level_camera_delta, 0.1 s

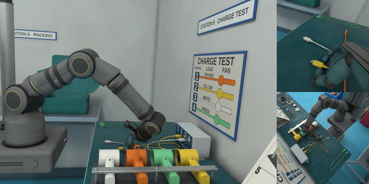R -43 358 828, -54 84 0, 0 0 100, 11, tips 15 22 90, 15 56 91, 6 37 62. Base. Camera 356, 1 14 99, 100 -5 0

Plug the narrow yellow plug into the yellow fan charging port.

R500503500500500500493t499505500i500496500m500500500 B500500500
